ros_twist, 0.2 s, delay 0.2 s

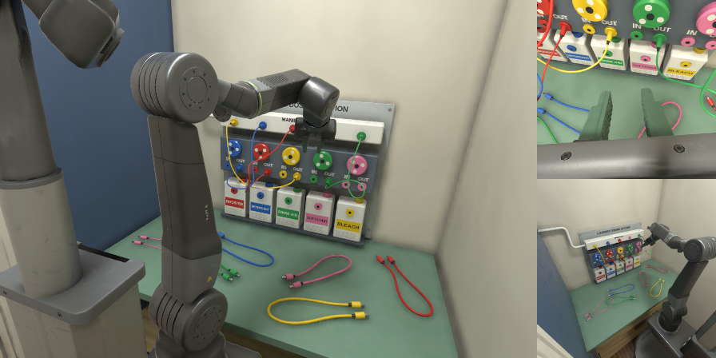R 544 -127 437, 66 16 -73, 24 -97 0, 30. Base. Camera -345 -300 663, 89 31 -35, 34 -94 4

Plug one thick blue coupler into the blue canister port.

twist: {linear: {x: -0.044, y: 0.179, z: -0.202}, angular: {x: -0.01, y: -0.02, z: 0.45}}
gripper: {position: 0.030}
cmd_vel: {linear: {x: 0.000, y: 0.000}, angular: {z: 0.00}}
